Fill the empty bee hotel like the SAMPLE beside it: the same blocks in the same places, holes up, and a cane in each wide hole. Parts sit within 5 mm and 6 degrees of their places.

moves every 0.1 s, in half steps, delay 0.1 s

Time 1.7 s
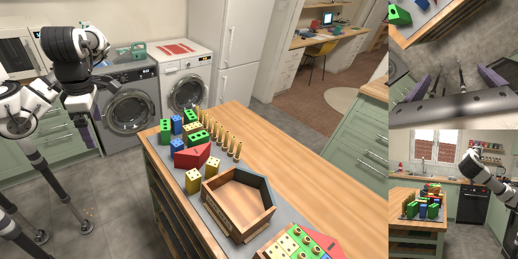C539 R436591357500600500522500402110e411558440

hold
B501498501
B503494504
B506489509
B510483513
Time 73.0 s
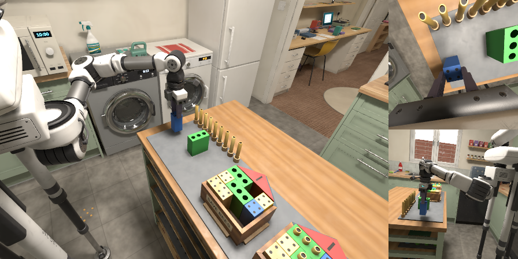C539 R488619427501600500549500413038e400579440

R552398424e573428484
R565422405500498500500e586434480
R571450397e591446477
R572476394500498500500
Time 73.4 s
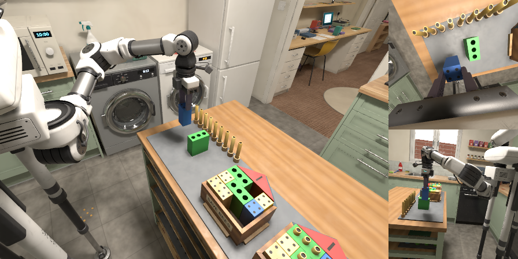C539 R500602409500600500550500414038e417566437

R572492394
R572498392
R572500392499498498500
R572500392
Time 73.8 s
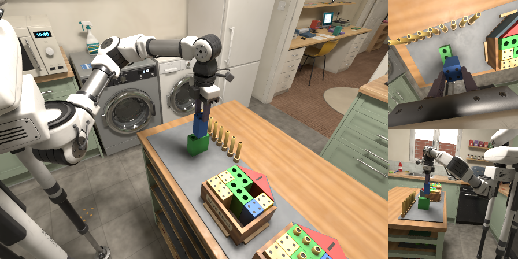C539 R515601388500600500551501414038e437561430

R572500394499498498500e609510454
R572500394e610514448
R572502394500498500500
R572500394500498500500
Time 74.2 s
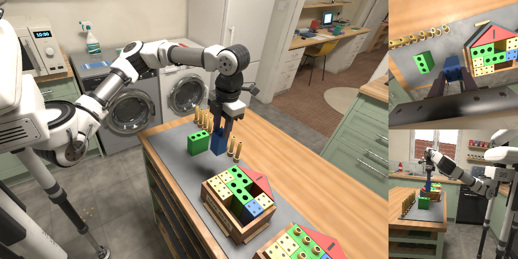C539 R530601366500600500552500415038e459562419

R572500392499498498500
R571500397499498498500
R567500402
R555500419
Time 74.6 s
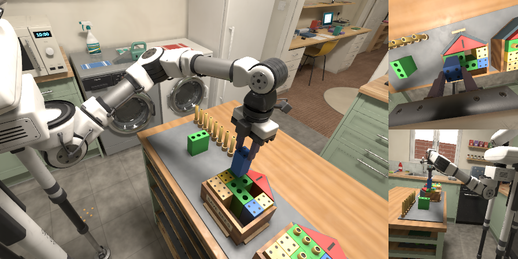C539 R544601345500600500553500415038e477561402

R541500442
R526504467499498498500
R511514488
R504518499
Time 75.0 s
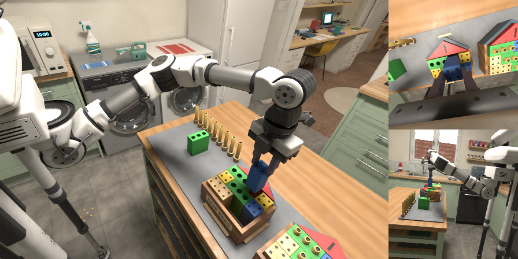C539 R550602337500600500554500416038e482563394

R500514500
R500508500
hold
hold
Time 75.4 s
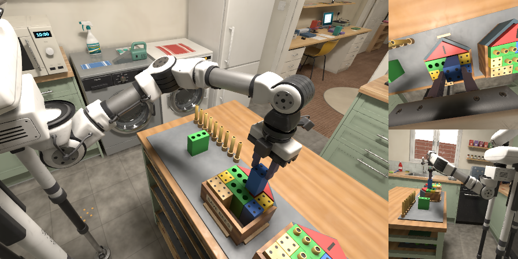C539 R550605337501600500554500416038e483564395

hold
R500502500
R500506500
R500512500
R498510501
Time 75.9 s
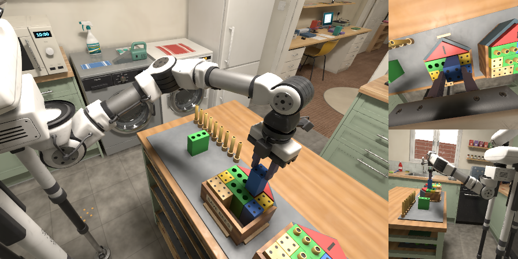C539 R550606337501600500554500416038e483564395

R498506501
hold
hold
R502510499
R502524499
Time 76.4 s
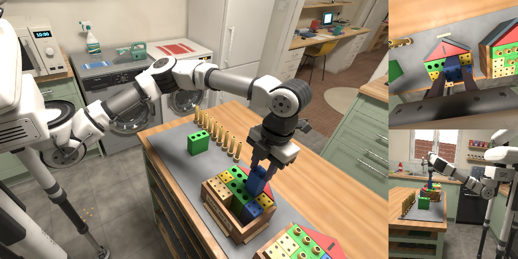C539 R550607337501600500554500416038e483565395

R499540498
R500548500
R498554501
R500556500
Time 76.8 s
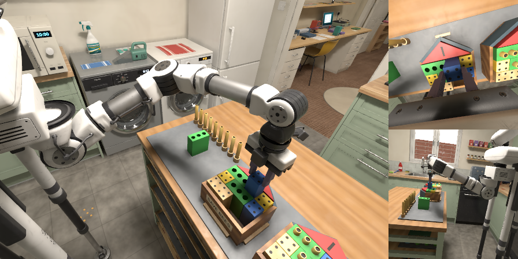C539 R550615337501600500554500416038e483569397

R500550500
R499538498
R500522500
R500512500
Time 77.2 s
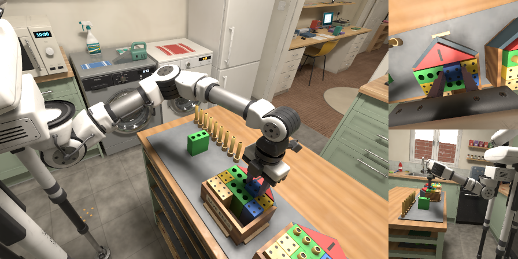C539 R550624337501600500554500416038e484572399

R500504500
hold
R500500500
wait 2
R500500500500500500513
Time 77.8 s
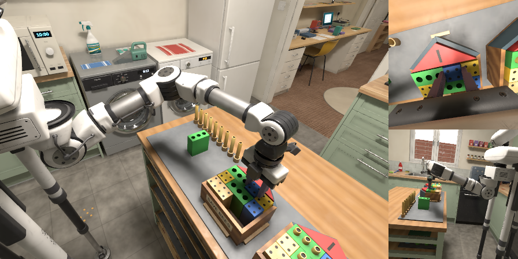C539 R550625337501600500554500416038e484573399

hold
hold
hold
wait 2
R500492500
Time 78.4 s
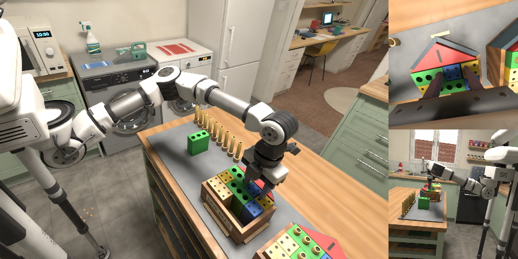C539 R550625337501600500554500416051e484573399

R500478500
R493472511
R482480529
R467492556500502500500
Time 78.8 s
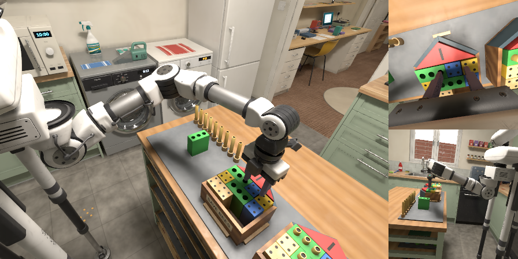C539 R549621339501600500554500416051e482571401

R450498582e440488572
R439500602
R433498610500502500500
R431500611
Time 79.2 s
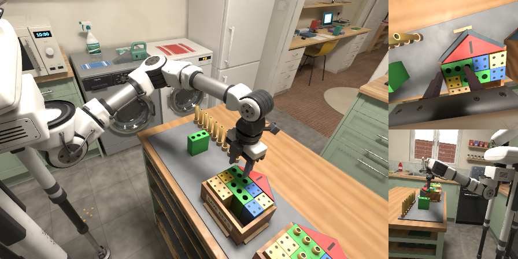C539 R537621358501600500553499415051e468569416

R431500611501502502500
R431500611
R432500613501502502500
R433500610
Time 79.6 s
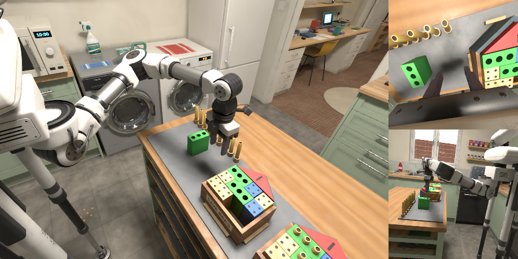C539 R523621380501600500552500415051e448571430

R438500605500502500500
R447502587
R461506564
R476514537
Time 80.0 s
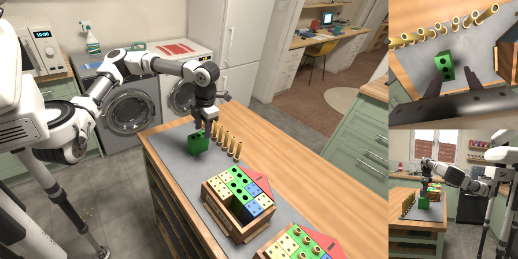C539 R512621398501600500551499414051e430574437

R490522516
R497522505
R502516499
R502510499
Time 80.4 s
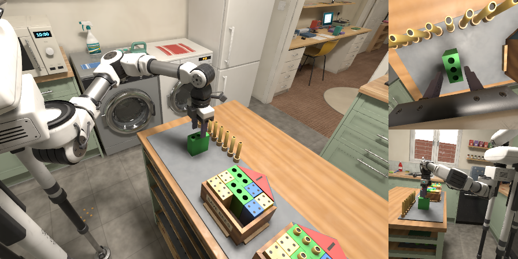C539 R511625400501600500551500414051e428576438

hold
hold
hold
R500508500
R499516498
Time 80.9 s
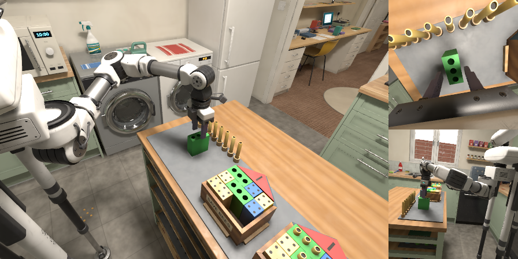C539 R511626400501600500551500414051e429576439

R499520498
R500518500
hold
hold
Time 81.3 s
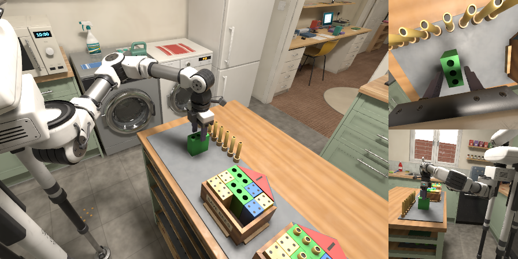C539 R511630400501600500551500414051e429578439

hold
R500500500500502500477
hold
hold
hold
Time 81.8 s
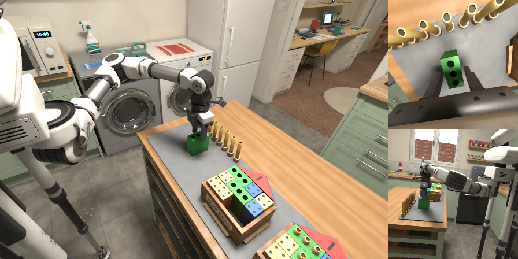C539 R511630400501600500550500414039e429578439

hold
hold
R500496500
R500480500
R501458496500496500500
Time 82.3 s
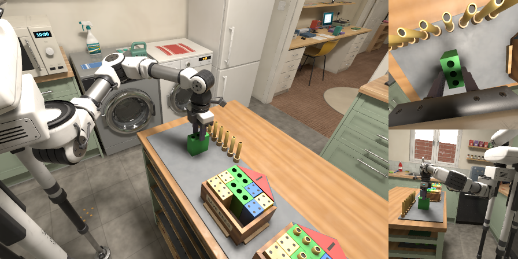C539 R511628400501600500550500414039e429577439

R505426482500488500500e511452482
R513402460501476502500
R522394428500460500500
R529406403500444500500e564440456
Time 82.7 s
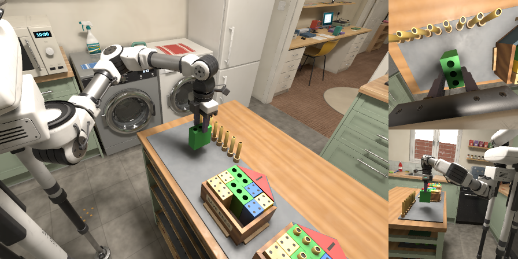C539 R513611392500600500564500423039e433566434

R535434387500434500500e578460453
R537460382500430500500e590486454
R537484380500430500500e592498451
R537494380500430500500e590500445
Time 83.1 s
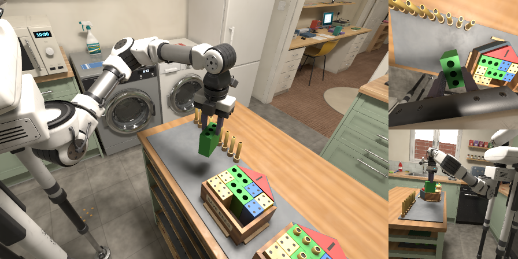C539 R521601369500600501592500460039e451561424

R537500380499430498500e586498438
R537500380499428498500e584502433
R537500380499428498500e582502425
R537500380498430501500e580506419
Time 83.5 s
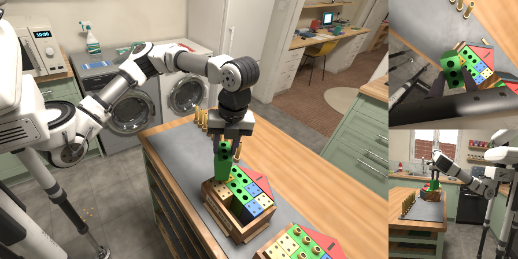C539 R528601345500600501600500509039e469561410

R535500387500434500500e567496417
R530500399499440498500e556502424
R523500424499454498500e543512443
R516504449498470499500e530516462
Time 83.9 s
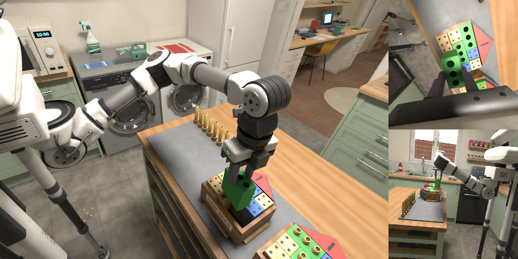C539 R534601324500600500588500548039e481561395

R509510476500484500500
R502516491500494500500
R500516500
R499512502
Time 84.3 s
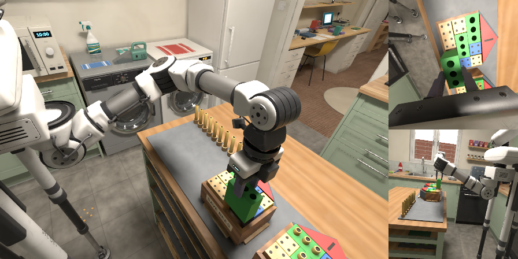C539 R536604321500600500584500554039e483563393

hold
hold
R500500500
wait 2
R500502500
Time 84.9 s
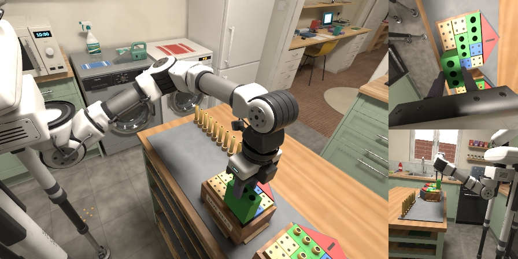C539 R536605321500600500584500554039e483564393

R500506500
R500510500
R500510500
R501510502
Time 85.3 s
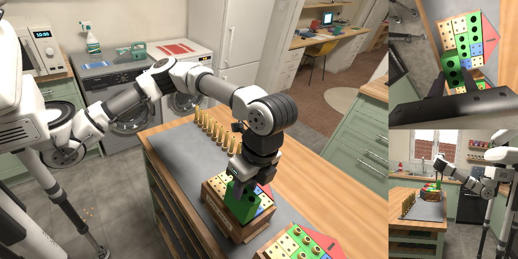C539 R536606321500600500584500554039e483564394

R501510504
R501512504
R501512502
R501512502
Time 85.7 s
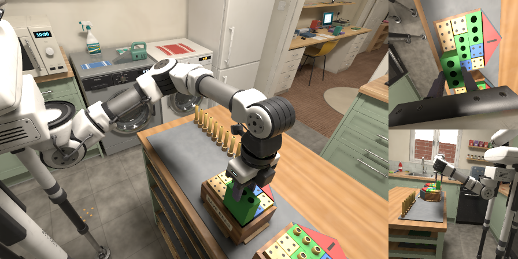C539 R536609322500600500584500554039e483565394

R500512500
R500510500
R500506500
hold
